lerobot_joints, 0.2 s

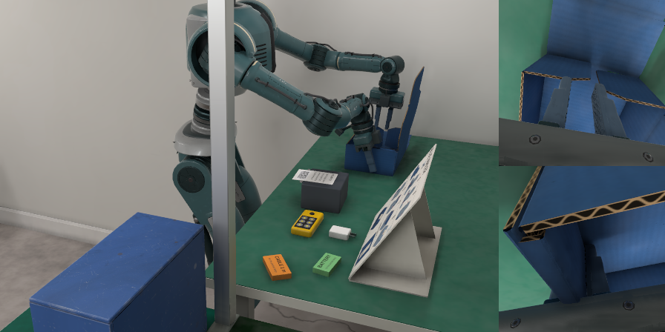R joints 61 5 -89 78 43 -83 91, 476 32 21, 31 -7 -95, 23 97 0, 10. L joints 55 38 -57 81 63 -100 -68, 504 257 89, -8 3 -100, 97 -22 -8, 25. Torso joints 438. Base. Camera 382 -1747 753, -15 91 -39, 99 17 0
{"right_j1.pos": 61.0, "right_j2.pos": 4.7, "right_j3.pos": -89.1, "right_j4.pos": 78.4, "right_j5.pos": 43.4, "right_j6.pos": -82.8, "right_j7.pos": 90.9, "right_grip.pos": 9, "left_j1.pos": 55.4, "left_j2.pos": 37.9, "left_j3.pos": -57.0, "left_j4.pos": 81.3, "left_j5.pos": 63.3, "left_j6.pos": -99.9, "left_j7.pos": -68.1, "left_grip.pos": 23, "t1.pos": 437.8, "forward.pos": 0.0, "left.pos": 0.0, "turn_left.pos": 0.0}

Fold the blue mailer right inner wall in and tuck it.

{"right_j1.pos": 61.0, "right_j2.pos": 5.1, "right_j3.pos": -90.6, "right_j4.pos": 79.4, "right_j5.pos": 41.5, "right_j6.pos": -82.7, "right_j7.pos": 92.5, "right_grip.pos": 6, "left_j1.pos": 56.4, "left_j2.pos": 38.3, "left_j3.pos": -56.3, "left_j4.pos": 82.6, "left_j5.pos": 64.3, "left_j6.pos": -102.0, "left_j7.pos": -66.9, "left_grip.pos": 20, "t1.pos": 436.4, "forward.pos": 0.1, "left.pos": 0.0, "turn_left.pos": 0.0}
